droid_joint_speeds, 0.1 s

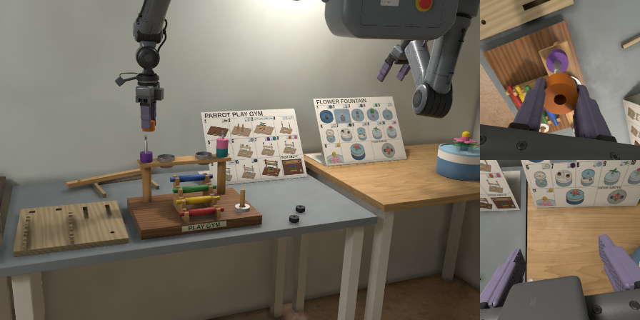R joints -6 -8 6 139 22 -107 -48, 408 -257 435, 47 17 -87, 34 -94 0, 94. L joints 54 98 -91 93 -53 3 -24, 250 647 296, 1 0 -100, 94 -34 1, 36. Torso joints 739. Base. Camera -1279 653 615, 94 -19 -28, -19 -98 3

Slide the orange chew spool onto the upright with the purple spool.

[0.00, 0.00, 0.00, 0.00, 0.00, 0.00, 0.00, 0.00, -0.03, -0.02, -0.02, -0.09, 0.04, 0.04, -0.05, 1.00, 0.000, 0.000, 0.000, 0.00]
